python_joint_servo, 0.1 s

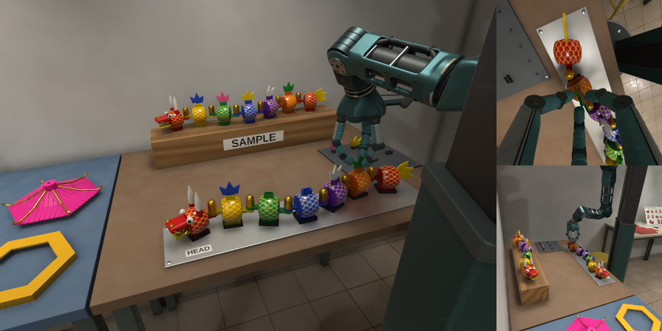R joints -43 -14 113 -37 -89 -116, 284 100 882, -8 -8 -99, -90 43 4, 23, tips 0 -19 153, 17 10 152, -17 10 152. Torso joints 812. Base. Camera -329 230 1187, 86 18 -47, 18 -98 -5
arm.servo_j([-0.758, -0.237, 1.969, -0.650, -1.558, -2.028])
arm.gripper.move(0.023)
arm.move_thumb(0.000, -0.019, 0.153)
arm.move_index(0.017, 0.010, 0.152)
arm.move_middle(-0.017, 0.010, 0.152)
torso.move(0.812)
base.move(0.000, 0.000, 0.000)

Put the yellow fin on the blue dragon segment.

arm.servo_j([-0.744, -0.218, 2.037, -0.648, -1.620, -2.090])
arm.gripper.move(0.025)
arm.move_thumb(0.000, -0.021, 0.152)
arm.move_index(0.018, 0.010, 0.152)
arm.move_middle(-0.017, 0.010, 0.153)
